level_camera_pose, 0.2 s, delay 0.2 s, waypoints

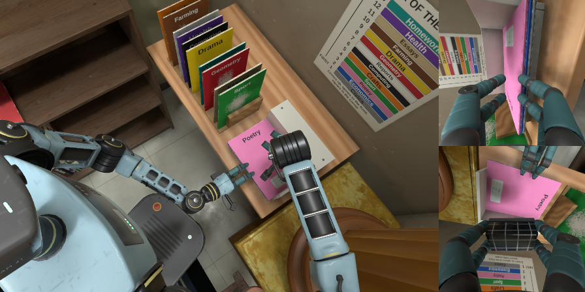R 209 709 212, 22 94 26, -75 0 66, 67, tips 19 -42 132, 19 42 132, -19 41 132, -19 -42 132. L 124 898 195, 82 26 51, -22 97 -14, 18, tips 19 17 131, 19 -17 131, -19 -17 131, -19 18 131. Base. Camera 1724, 3 95 31, 100 -3 0
R552677303522594526425500566067t500500500i500500500m500500500r500500500 L531724299582526551478597486018t500500500i500500500m500500500r500500500 B500500500

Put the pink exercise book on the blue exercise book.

R552677303522594526425500566053t500519498i500468494m500469494r500532494 L528724298582525551478597486013t500496499i500504499m500504499r500496499
